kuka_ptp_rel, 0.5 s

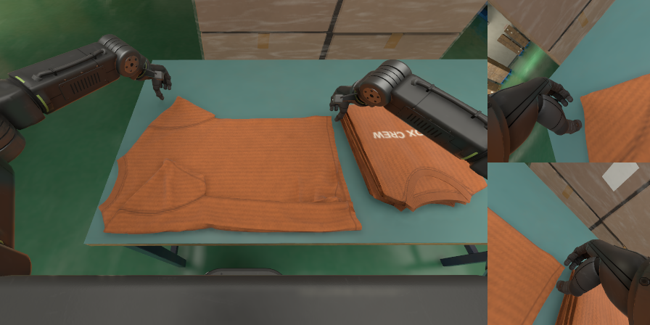R joints 58 56 -62 100 49 -65 44, 583 -276 87, -1 0 -100, 100 0 -1, 30, tips 12 18 104, 18 61 105, 3 61 105, -11 61 102, -23 63 92. L joints 82 43 -92 71 71 -47 26, 677 254 88, 0 1 -100, -98 17 0, 36, tips 12 -15 104, 18 -64 105, 3 -64 105, -11 -64 102, -24 -65 92. Torso joints 691. Base. Head 0 58. Camera 126 -1 546, 52 0 -85, 0 -100 0

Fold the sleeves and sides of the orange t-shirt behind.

R: PTP_REL {A1 -0.11, A2 0.41, A3 0.09, A4 0.67, A5 -0.06, A6 -0.07, A7 0.29}
R: GRIP(30.3)
L: PTP_REL {A1 0.15, A2 0.46, A3 -0.05, A4 0.89, A5 -0.39, A6 -0.12, A7 0.58}
SET_base({forward 40.0, left -2.6, turn_left 0.00})
